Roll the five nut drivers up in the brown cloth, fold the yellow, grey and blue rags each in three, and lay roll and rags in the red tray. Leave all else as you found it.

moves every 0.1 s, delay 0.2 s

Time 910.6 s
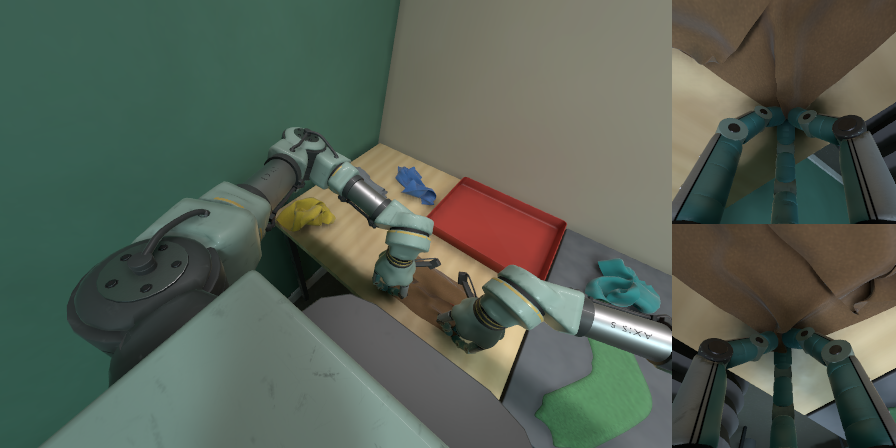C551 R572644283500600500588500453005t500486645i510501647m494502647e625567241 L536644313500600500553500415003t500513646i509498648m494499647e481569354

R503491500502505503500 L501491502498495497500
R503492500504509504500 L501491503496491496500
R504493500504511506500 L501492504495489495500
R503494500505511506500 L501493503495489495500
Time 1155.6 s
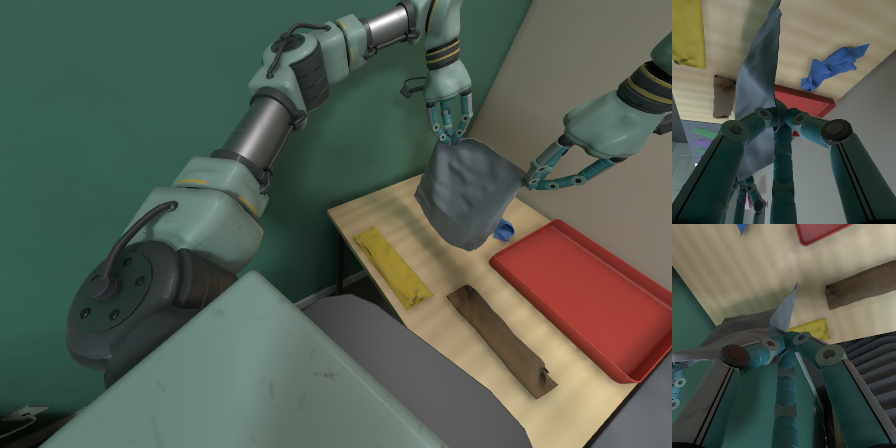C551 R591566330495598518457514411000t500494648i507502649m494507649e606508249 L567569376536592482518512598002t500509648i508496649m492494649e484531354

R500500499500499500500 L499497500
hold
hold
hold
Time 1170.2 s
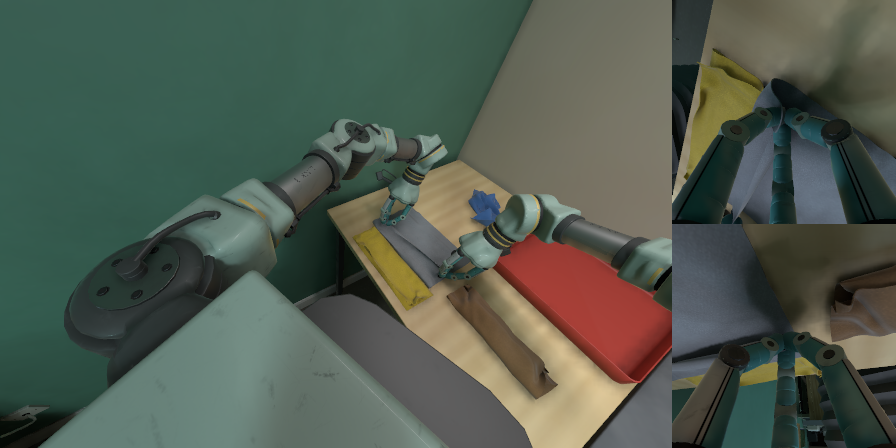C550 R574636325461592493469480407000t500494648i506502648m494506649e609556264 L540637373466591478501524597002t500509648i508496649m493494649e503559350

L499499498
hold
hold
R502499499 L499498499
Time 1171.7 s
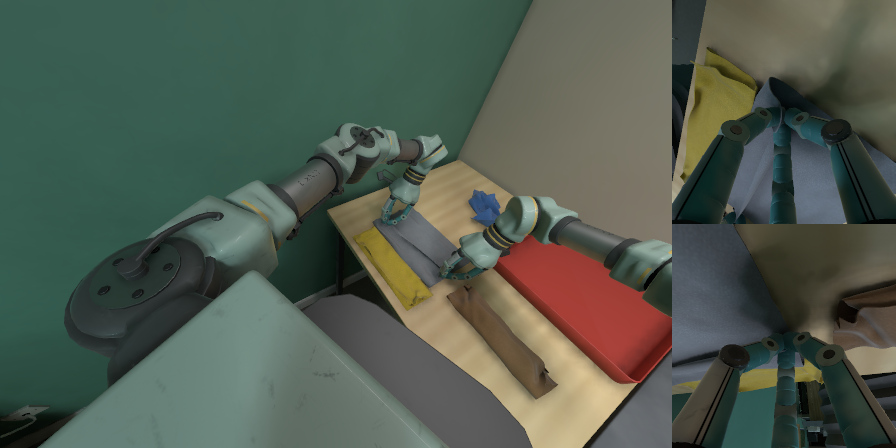C551 R576642323461592493469480407000t500493648i506502648m494506649e609561261 L542641371466591478501524597003t500509648i508496649m493494649e506564346

Rt500487500i512510500m489506499 Lt500512500i511493499m489495500
R500498499t500493500i508506501m493504500 Lt500506500i508495500
Rt500498500i503502500 Li503498500m497499500
hold
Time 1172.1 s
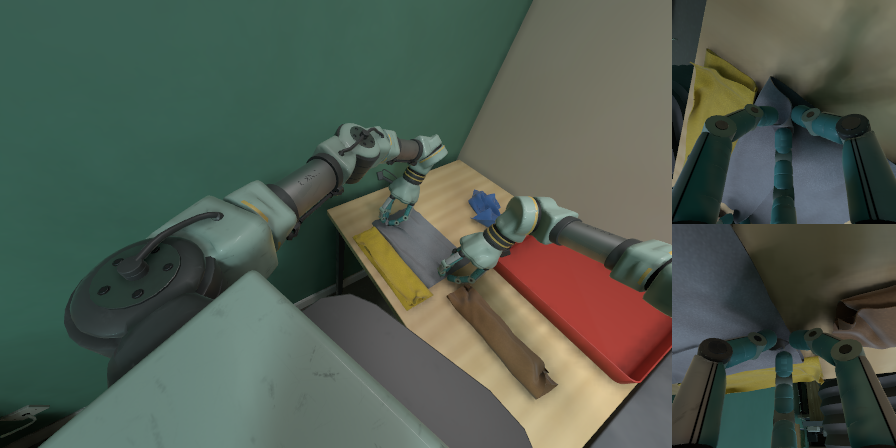C550 R575639326461592493469480407019t500481647i515508646m485509646e608558264 L541638374466591478501523597020t500519647i515491646m485491647e505560349

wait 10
L497498498
hold
hold
hold
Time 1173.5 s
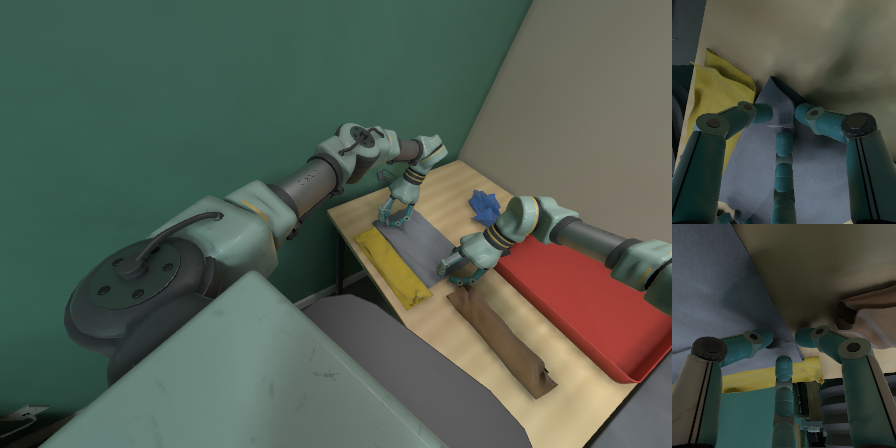C550 R575639326461592493469480407025t500479647i518511646m482510646e608558264 L541638374466591478501523597026t500521646i518489646m482490647e505560349

R501496499t500496500i504502500m496502500 L500498498502500496500
R503493499500501498500 L502498499505501492500
R505491500500503497500m497502500 L504498500507502488500
R504490500500504497500 L504498500508502486500
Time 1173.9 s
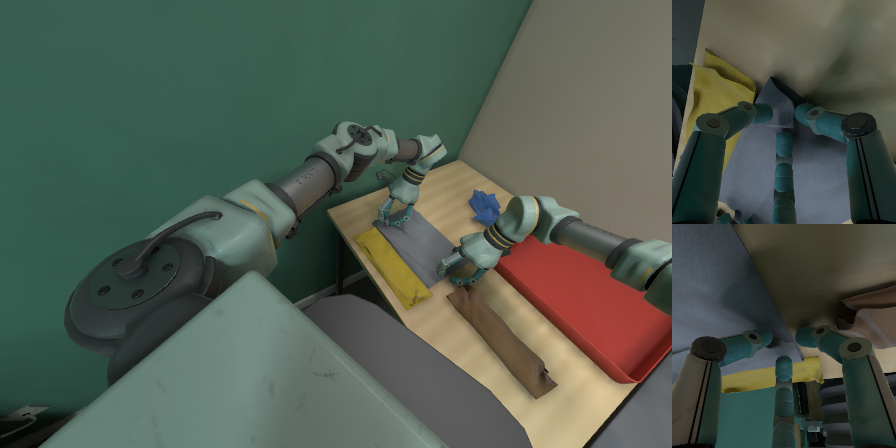C550 R576638326461592493469480407029t500477647i519511646m480511646e608558264 L541638374468592479501522598026t500521646i518489646m482490647e504560350

R505490501499506496500 L505498501508502486500
R507489501498509495500 L506498502508502486500
R507489502497513493500 L508500502508503486500
R507490502496515493500 L507501502508503486500
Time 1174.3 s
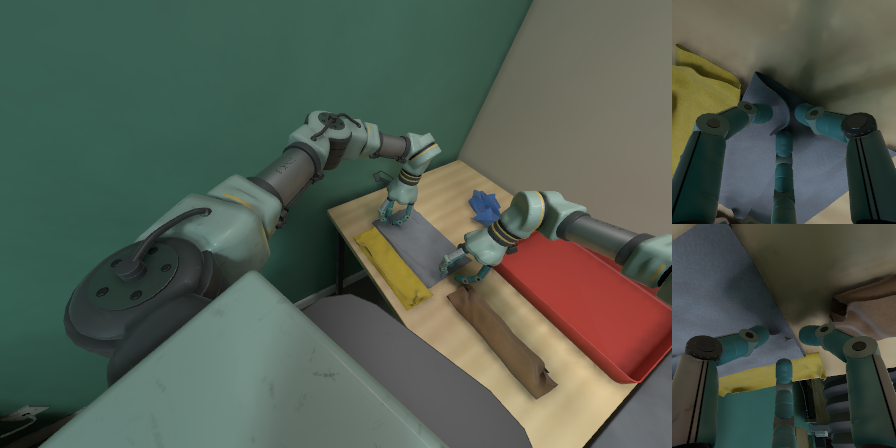C551 R579638324465594495462481409034t500475647i521513646m478513646e610558261 L545641372483598489507512599026t500521646i518489646m482490647e493561353

R507491503496517493500 L508500502508503488500
R507493503496518493500 L507499503507502490500
R507495503497519493500 L508499504507502493500
R507496504497520493500 L508499505506502494500
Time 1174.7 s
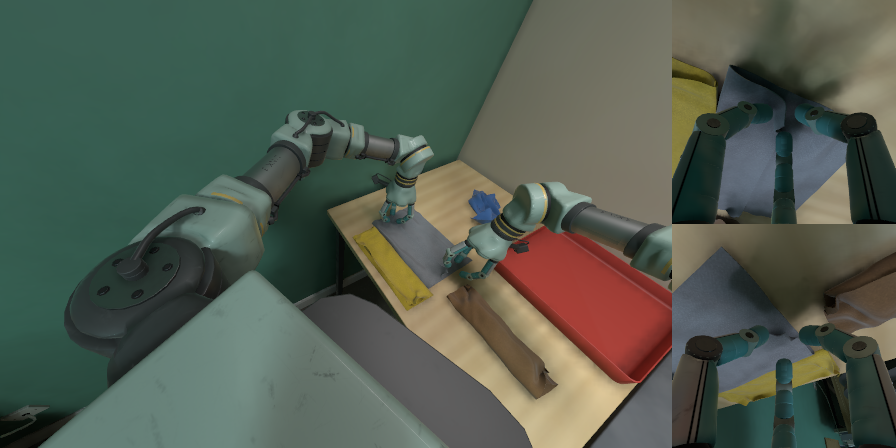C551 R582635325472596496444481419034t500475647i522513646m478513646e610554261 L548642374499600500512501599026t500521646i518489646m482490647e484561356

R507496504497520493500 L509498505506503495500
R507497504497520493500 L508498506506503495500
R507497504497520493500 L508498506506503495500
R507497504498520493500 L508499505506502495500
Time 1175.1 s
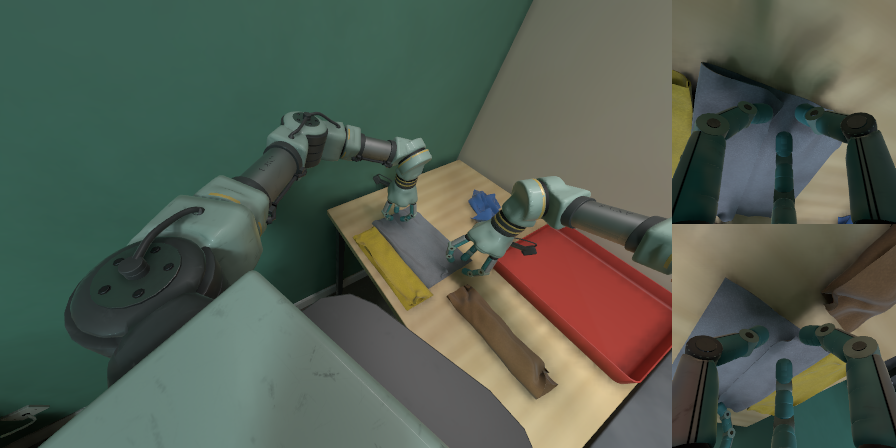C551 R585634327480598498425483436034t500475647i522513646m478513646e609551263 L551642376506600507514492599026t500521646i518489646m482490647e481562357

R506497504498520493500 L508498505505502496500
R506497504498520493500 L508497505505502497500
R507499504498520493500 L508495505504503500500
R507500504499521493500 L508494505502502502500
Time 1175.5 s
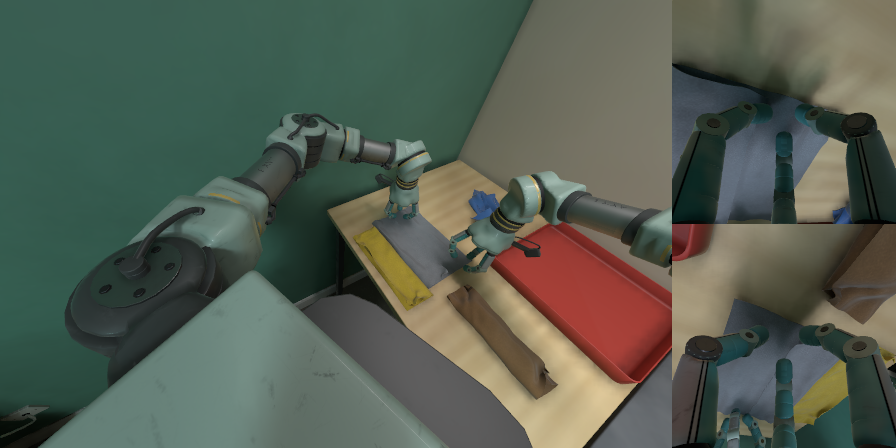C551 R588634329488599499410489458034t500475647i522513646m478513646e607549264 L554642379512598513517485597026t500521646i518489646m482490647e481563357

R506501504500520493500 L508493504501502503500
R506501504500520492500e489498509 L508493504501502503500
R506501504500520492500e487499512 L509493504502502504500
R506501504499520492500 L508493505502502504500
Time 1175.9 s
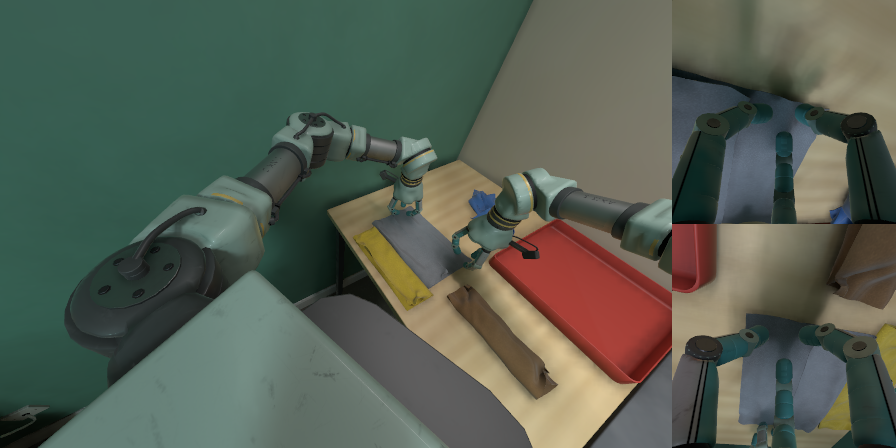C551 R591634331497600499402497482034t500475647i522513646m478513646e604548266 L557640381511598515520483597026t500521646i518489646m482490647e484562356

R506501505499520493500 L508493505502502504500
R507502504499520493500 L509494505502502503500
R507503505500520493500 L512495505501502503500
R506504504501519494500 L514496505
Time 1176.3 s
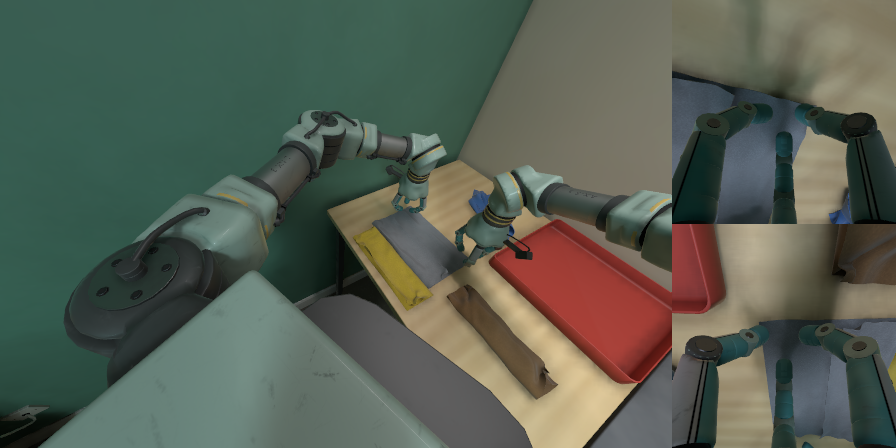C551 R593635333506600498400506507034t500475647i522513646m478513646e600547270 L560638384506598517523482596026t500521646i518489646m482490647e490560354

R505504504501516496500 L514497505
R504503503501512497500 L512498503
R503502501500507498500 L507498501
R501500499
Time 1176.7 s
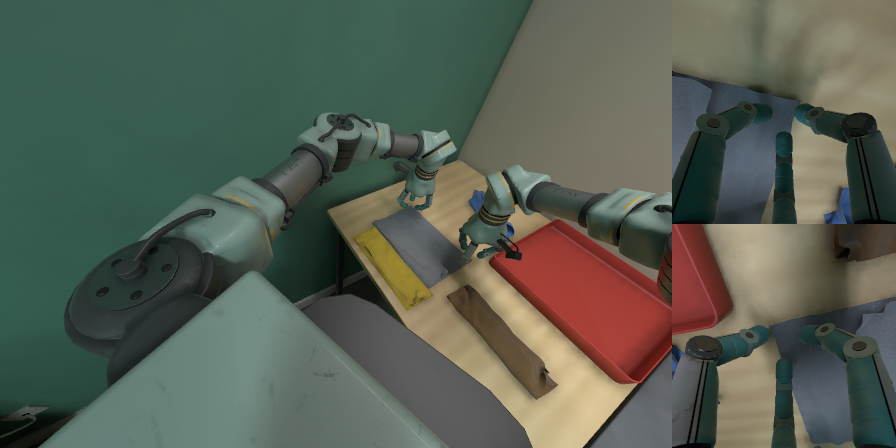C551 R596637335512599496405512530034t500475647i522513646m478513646e596549273 L565638386505598518525482595026t500521646i518489646m482490647e498560351

hold
hold
hold
hold
L500499499
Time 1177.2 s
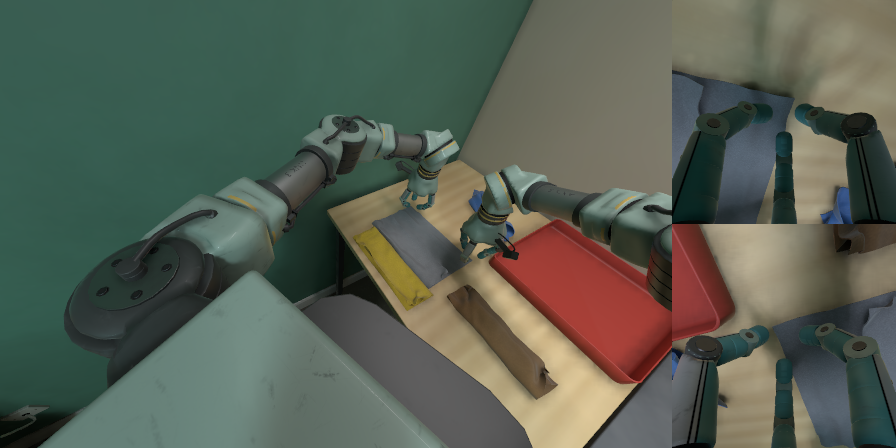C551 R596638336513599495407514534034t500475647i522513646m478513646e595550274 L567638386505598518525482595026t500521646i518489646m482490647e500561350

L501499500
hold
hold
hold
R500501498 L498500498t500504500i504498500m496498500
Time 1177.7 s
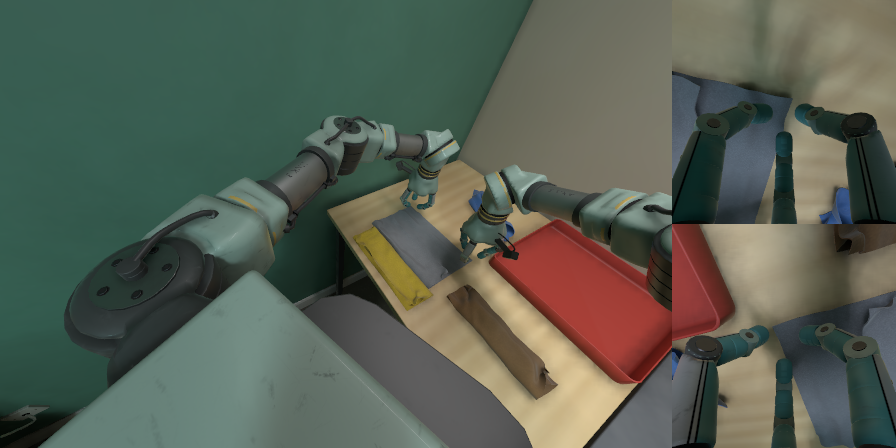C551 R596638336513599495407514533034t500475647i522513646m478513646e595550274 L567638387505598518525482595026t500521646i518489646m482490647e501561349

R500504499 L498503498
R500506499 L497505498m497498500
R499506499 L497506498
R500506498 L497505498
R500506498 L498505498
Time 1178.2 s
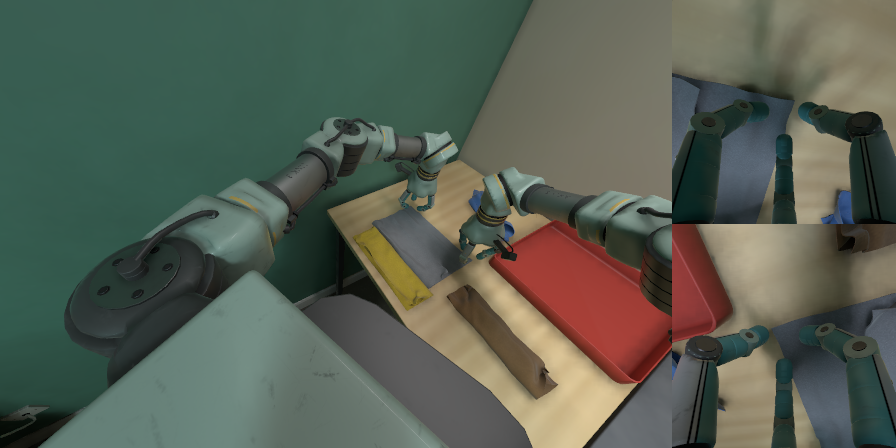C551 R596639336513599495407514533034t500475647i522513646m478513646e595551274 L567639387505598518525482595033t500524646i521488646m479488647e501562349

R500506498 L498505498
R499506498 L499506498
R499506498 L499506498
R500505498 L500505498
